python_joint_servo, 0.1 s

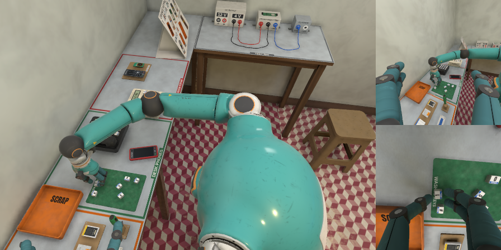R joints 106 23 -68 63 -97 92 48, 562 39 34, -1 0 -100, -97 -24 1, 22, tips 0 -20 145, 12 19 147, -12 19 146. L joints 42 63 63 129 -60 87 -91, 326 286 421, 57 -81 -17, -82 -55 -14, 126, tips 0 75 145, 12 -74 147, -12 -74 147. Torso joints 412. Base. Camera 103 334 879, 18 -61 -77, -96 -29 0
right.servo_j([1.844, 0.395, -1.194, 1.098, -1.701, 1.603, 0.841])
right.gripper.move(0.022)
right.move_thumb(0.000, -0.020, 0.145)
right.move_index(0.012, 0.019, 0.147)
right.move_middle(-0.012, 0.019, 0.146)
left.servo_j([0.731, 1.107, 1.093, 2.249, -1.042, 1.520, -1.586])
left.gripper.move(0.126)
left.move_thumb(0.000, 0.075, 0.145)
left.move_index(0.012, -0.074, 0.147)
left.move_middle(-0.012, -0.074, 0.147)
torso.move(0.412)
base.move(0.000, 0.000, 0.000)

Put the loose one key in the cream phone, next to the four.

right.servo_j([1.832, 0.394, -1.200, 1.097, -1.709, 1.590, 0.839])
right.move_middle(-0.012, 0.018, 0.146)
